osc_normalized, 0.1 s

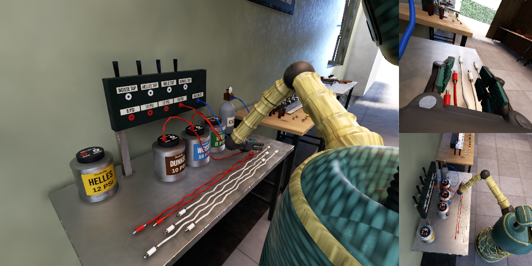R 676 -697 78, -13 -94 -31, -99 14 0, 56. Base. Camera 81 315 638, 69 -61 -39, -66 -75 0

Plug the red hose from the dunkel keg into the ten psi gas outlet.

[0.107, 0.009, -0.037, -0.001, 0.004, -0.059, -0.01, -0.001, 0.000, -0.001]
